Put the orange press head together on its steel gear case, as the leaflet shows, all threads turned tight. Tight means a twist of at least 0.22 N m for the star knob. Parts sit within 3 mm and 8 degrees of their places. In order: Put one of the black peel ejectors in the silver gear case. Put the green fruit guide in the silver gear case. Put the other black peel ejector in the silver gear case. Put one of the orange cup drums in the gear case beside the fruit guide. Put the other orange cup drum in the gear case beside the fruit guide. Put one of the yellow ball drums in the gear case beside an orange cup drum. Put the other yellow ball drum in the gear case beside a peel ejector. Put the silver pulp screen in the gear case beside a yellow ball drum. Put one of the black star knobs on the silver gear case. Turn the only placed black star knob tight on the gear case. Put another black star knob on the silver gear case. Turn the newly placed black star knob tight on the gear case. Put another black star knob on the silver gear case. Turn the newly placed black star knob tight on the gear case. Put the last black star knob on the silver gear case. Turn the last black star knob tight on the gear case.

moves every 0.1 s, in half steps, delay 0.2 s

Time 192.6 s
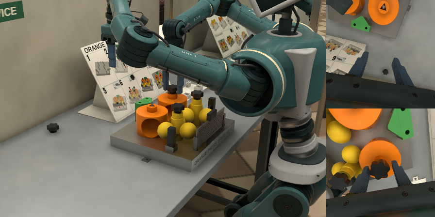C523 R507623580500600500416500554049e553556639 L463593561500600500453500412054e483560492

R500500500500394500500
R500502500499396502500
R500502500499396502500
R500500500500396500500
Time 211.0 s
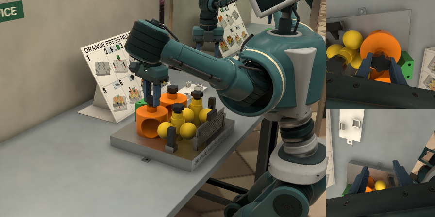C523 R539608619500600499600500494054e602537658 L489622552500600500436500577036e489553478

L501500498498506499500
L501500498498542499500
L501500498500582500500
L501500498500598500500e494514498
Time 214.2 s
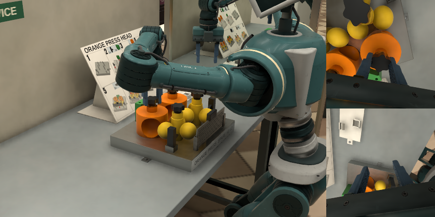C523 R540608619500600499600500494054e602537658 L490623551500600500409500459036e483571477

hold
hold
hold
L500500500500476500500
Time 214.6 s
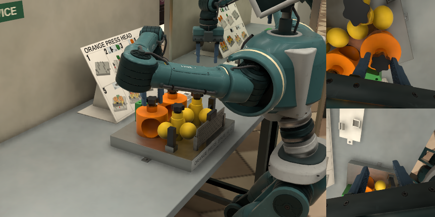C523 R540608619500600499600500494054e602537658 L490623551500600500409500459049e483571477

L500500500500434500500
L500500500500404500500e503490500
L500500500500396500500
L500500500500394500500
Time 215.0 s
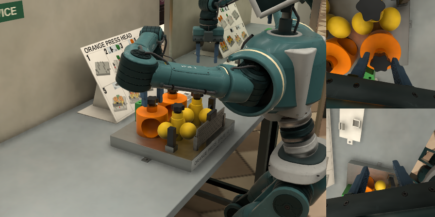C523 R540608619500600499600500494054e602537658 L489623551500600500427500432049e483570477

L500500500500394500500e504488498
L500500500500394500500
L500500500500394500500
L500500500500394500500e504486498
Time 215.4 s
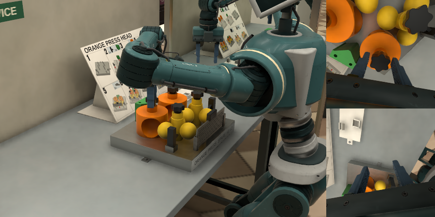C523 R540608619500600499600500494054e602537658 L489623551500600500509500400049e484567477

L500500500500396500500
L500500500500396500500
L500500500500394500500
L500500500500394500500e504486501
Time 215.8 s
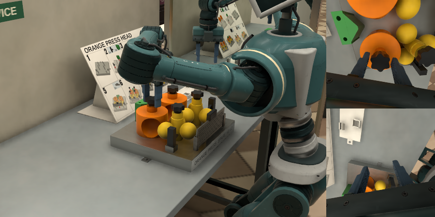C523 R540608619500600499600500494054e602537658 L490623551500600500571500430049e484565477

L500500500500394500500
L500500500500396500500
L500500500500396500500e506486500
L500500500500394500500
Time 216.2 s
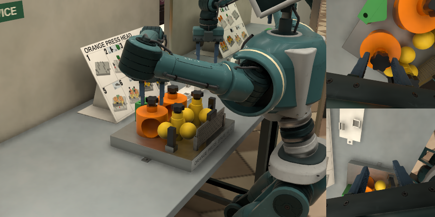C523 R540608619500600499600500494054e602537658 L490623551500600500600500503049e485563477

L500500500500394500500
L500500500500394500500e506484500
L500500500500394500500
L500500500500394500500
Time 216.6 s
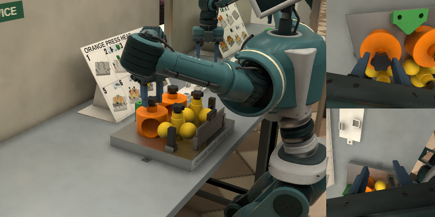C523 R539608619500600499600500494054e602537658 L489623551500600500560500580049e487560477

L500500500500396500500e507482501
L500500500500394500500
L500500500500396500500
L500500500498396499500
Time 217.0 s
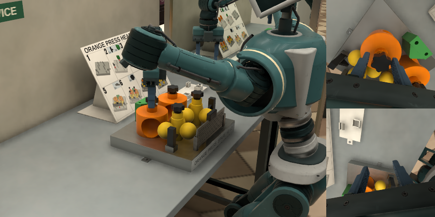C523 R539608619500600499600500494054e602537658 L489623551500600500493500600049e488557477

L500498500498394499500e509480505
L500500500500418500500
L500500500500462500500
hold
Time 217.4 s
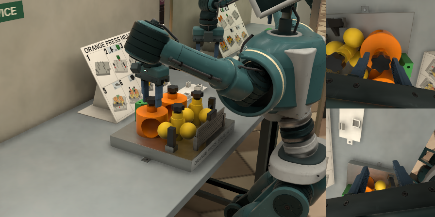C523 R540608619500600499600499494054e602537658 L489623552500600500425500566049e489554478

hold
L500500500500500500460
L500500500500500500460
L500500500500502500460
L500500500500502500460
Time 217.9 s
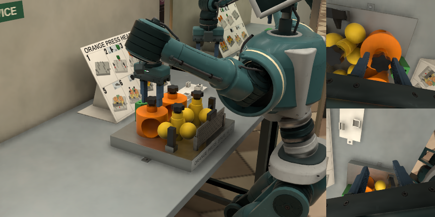C523 R540608619500600499600500494054e602537658 L489623552500600500419500558049e489553478

L501500498500500500500
hold
L501500498500524500500
L501500498500566500500
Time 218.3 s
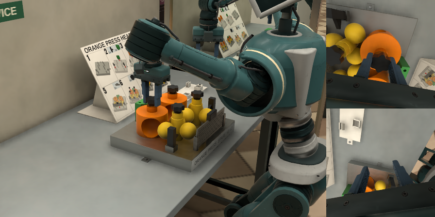C523 R539608619500600499600500494054e602537658 L489623552500600500419500559035e489553478

L501500498500596500500e494512498
L501500498500606500500
L501500498500606500500
L501500498500606500500
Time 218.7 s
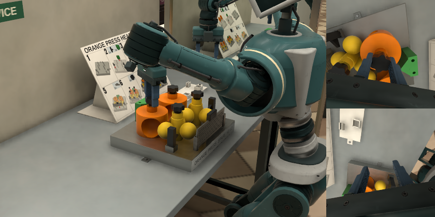C523 R539608619500600499600500494054e602537658 L489623552500600500460500592035e489555478

L501500498501608498500e495514496
L501500498501606498500
L503500497503606500500
L503500497501608498500e497512495
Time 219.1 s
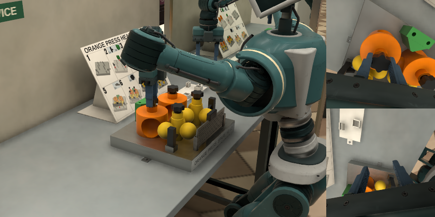C523 R540608619500600499600500494054e602537658 L489623552500600499538501593035e487558478

L503500497501608498500
L503500497501606498500
L501500496501608498500
L501500496501608498500e498512496
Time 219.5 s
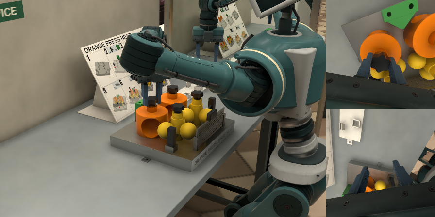C523 R540608619500600499600500494054e602537658 L489623552500600500593500537035e486561478

L501500496501606498500
L500500497501606498500
L500500497501604498500e497510497
L500500497500606500500
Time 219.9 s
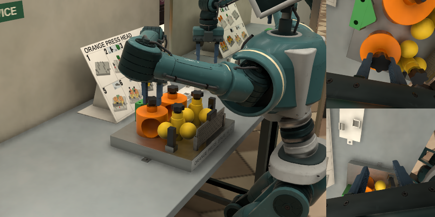C523 R540608619500600499600500494054e602537658 L490623552500600500591500458035e485564477

L500500497500608500500
L500500497500608500500
L500500497500606500500e498508499
L498500499500608500500
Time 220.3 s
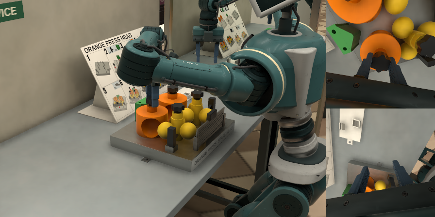C523 R540608619500600499600500494054e602536658 L490623552500600500523500403035e484568477

L498500499500604500500
L498500499500604500500e498508499
L498500499500606500500
L498500499500606500500
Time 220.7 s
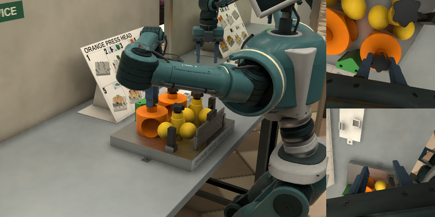C523 R540608619500600499600500494054e602536658 L490623552500600500454500411035e483569477

L500500500500582500500
L500500500500538500500
hold
hold
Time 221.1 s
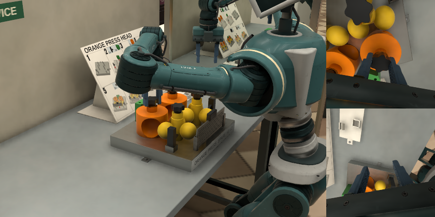C523 R540608619500600499600500494054e602537658 L490623551500600500409500458035e483571477

L500500500500500500514
hold
hold
hold
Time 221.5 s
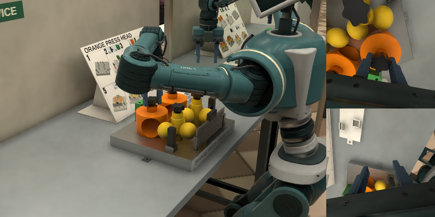C523 R540608619500600499600500494054e602537658 L489623551500600500409500459041e483572477

L500500500500492500500e503490497
L500500500500456500500
L500500500500416500500
L500500500500398500500
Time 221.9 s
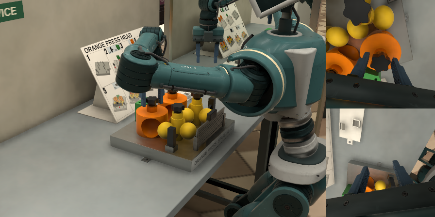C523 R540608619500600499600500494054e602537658 L489623551500600500412500453049e483571477

L500500500500394500500e503488500
L500500500500394500500
L500500500500394500500
L500500500501394498500e505488497
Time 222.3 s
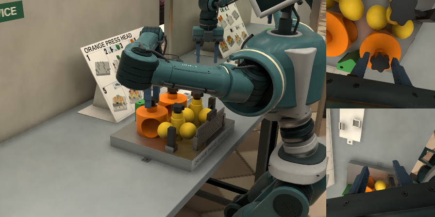C523 R539608619500600499600500494054e602536658 L489623551500600500469500405049e483569477

L500500500501396498500
L500498500498394499500
L500500500498394499500
L500500500500396500500e504486501
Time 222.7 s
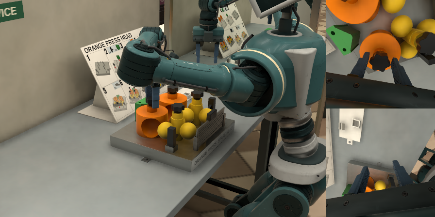C523 R540608619500600499600500494054e602537658 L490623551500600500547500412049e484567477

L500500500500396500500
L500500500500394500500
L500500500500394500500e506486500
L500500500500394500500
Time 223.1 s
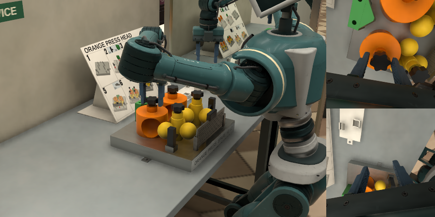C523 R540608619500600499600500494054e602536658 L489623551500600500596500473049e485564477

L500500500500394500500
L500500500498394499500
L500500500498394499500e506482502
L500500500500396500500
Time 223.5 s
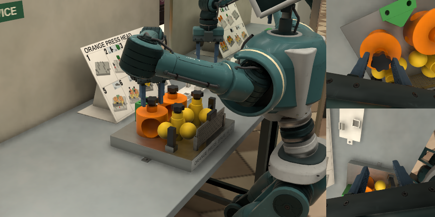C523 R540608619500600499600500494054e602537658 L490623551500600500586500551049e486562477

L500500500499394502500
L500500500500396500500
L500500500500396500500e507482504
L500500500498394499500
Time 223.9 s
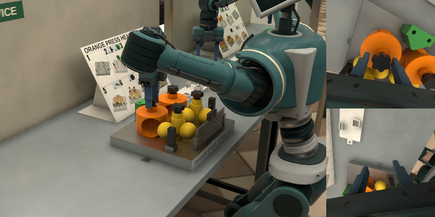C523 R540608619500600499600500494054e602537658 L489623551500600500523500597049e487559477

L500500500498394499500
L498500499500394500500e509482502
L500498500500404500500
L500500500500440500500
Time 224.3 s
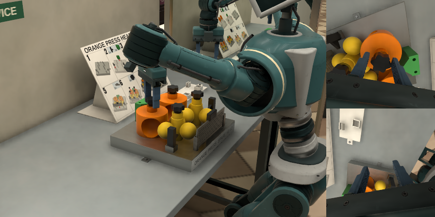C523 R540608619500600499600500494054e602537658 L489623551500600500446500584049e488556478

L500500500
L500500500500498500500
L500500500500500500460
L500500500500500500460
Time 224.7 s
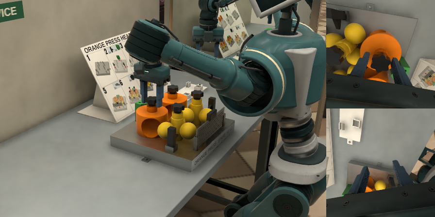C523 R540608619500600499600500494054e602537658 L489623551500600500419500559049e489553478

L500500500500500500460
L500500500500500500462
hold
hold
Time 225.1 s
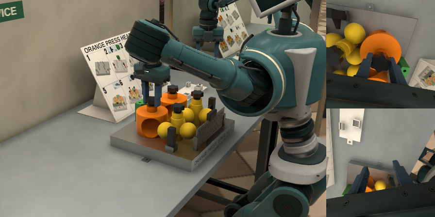C523 R540608619500600499600500494054e602537658 L489623552500600500419500559035e489553478

L501500498500508500500
L501500498500546500500
L501500498500584500500
L501500498500602500500e494514498
L503500500500608500500
